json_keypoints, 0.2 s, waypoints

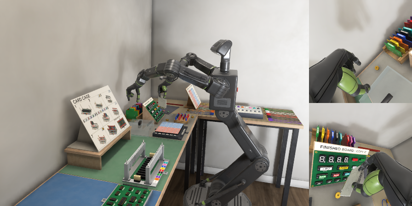R 490 -127 199, 0 0 -100, 82 -57 0, 21, tips 17 22 124, 16 70 125, 7 45 63, -10 43 56, -22 41 51. L 641 125 218, 3 -1 -100, -97 24 -3, 38, tips 15 -10 124, 15 -84 125, 6 -43 74, -9 -40 66, -21 -39 60. Base. Camera -29 1885 702, 27 -93 -26, -96 -28 2
{"right": {"points": [490.4, -126.7, 319.2, 473.4, -115.0, 199.3, 506.8, -138.1, 199.2], "thumb": [16.8, 22.0, 124.0], "index": [15.9, 70.0, 125.2], "middle": [6.6, 45.1, 63.0], "ring": [-10.0, 42.9, 55.8], "little": [-21.8, 41.5, 50.9]}, "left": {"points": [637.5, 125.7, 338.3, 612.6, 131.4, 217.6, 668.9, 117.8, 219.2], "thumb": [14.6, -10.4, 124.2], "index": [14.6, -83.5, 125.5], "middle": [5.9, -43.4, 74.4], "ring": [-9.5, -40.2, 66.2], "little": [-21.4, -39.0, 60.0]}, "base": [0.0, 0.0, 0.000]}

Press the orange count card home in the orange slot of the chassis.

{"right": {"points": [490.0, -128.5, 319.8, 478.9, -121.0, 199.9, 499.9, -135.1, 199.7], "thumb": [20.4, 58.0, 110.0], "index": [20.8, 33.4, 109.7], "middle": [6.6, 43.9, 63.1], "ring": [-10.4, 42.4, 55.9], "little": [-21.1, 40.6, 51.6]}, "left": {"points": [636.2, 124.5, 339.3, 611.7, 130.5, 218.4, 668.2, 116.8, 220.3], "index": [14.6, -83.7, 125.5], "middle": [5.9, -43.4, 74.0], "ring": [-9.5, -40.3, 65.8], "little": [-21.3, -39.4, 59.7]}, "base": [14.5, -29.2, -0.242]}
